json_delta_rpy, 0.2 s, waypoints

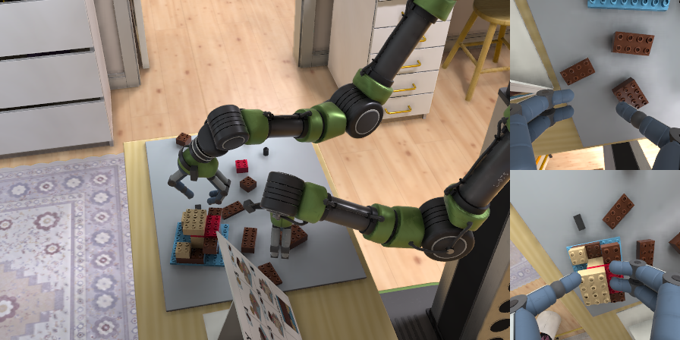R 661 -72 117, 0 0 -100, -94 34 0, 33, tips 0 -25 129, 12 25 130, -12 25 131. L 497 64 87, 0 -1 -100, -29 -96 0, 51, tips 0 35 132, 12 -34 133, -12 -34 133. Base. Camera 733 989 1200, -14 -72 -68, -98 18 0

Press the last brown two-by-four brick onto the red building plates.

{"right": {"position": {"x": -39.9, "y": -98.2, "z": -24.5}, "rotation": {"roll": -0.2, "pitch": 0.2, "yaw": -15.7}, "grip": 0.17, "thumb": {"thumb_x": 0.0, "thumb_y": 6.1, "thumb_z": 0.0}, "index": {"index_x": 0.0, "index_y": -6.5, "index_z": 0.2}, "middle": {"middle_x": 0.0, "middle_y": -6.5, "middle_z": 0.2}}, "left": {"position": {"x": 54.5, "y": -70.2, "z": -19.0}, "rotation": {"roll": 0.1, "pitch": 0.3, "yaw": 0.4}, "thumb": {"thumb_x": 0.0, "thumb_y": -0.2, "thumb_z": 0.6}, "index": {"index_x": 0.0, "index_y": -0.3, "index_z": 0.1}, "middle": {"middle_x": 0.0, "middle_y": -0.3, "middle_z": 0.1}}, "base": {"forward": 0.1, "left": -0.8, "turn_left": 0.0}}
